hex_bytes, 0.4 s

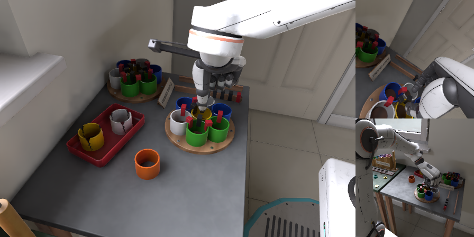R 92 410 536, 2 100 6, 28 -6 96, 15, tips 21 41 176, 21 92 178, 9 62 98, -13 58 87, -31 56 79. Base. Camera 493, 3 67 74, 100 -5 0

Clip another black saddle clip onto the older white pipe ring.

7A4AE8778800800800D477FF7F17FE7FE8128007FC7FF8197F67F783580A7F7828800800800
